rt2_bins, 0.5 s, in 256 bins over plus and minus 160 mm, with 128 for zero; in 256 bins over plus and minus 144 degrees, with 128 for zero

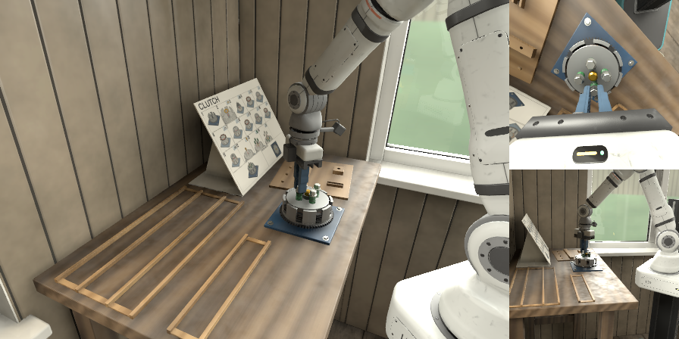R 177 -432 105, 0 0 -100, 3 100 0, 12. Base. Camera 540 220 507, -31 -84 -44, -94 34 1

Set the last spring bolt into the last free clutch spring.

0 128 129 128 128 128 85 255 128 128 128
